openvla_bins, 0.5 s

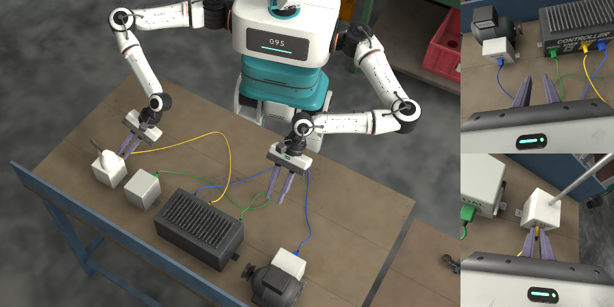R -379 6 1907, -58 67 46, -77 -63 -5, 11. L 139 138 1718, -29 87 40, -84 -43 33, 30. Base. Camera 1607, -2 -58 -82

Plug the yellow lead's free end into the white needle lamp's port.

135 120 140 137 134 127 0 128 128 128 128 128 128 59 129 128 128
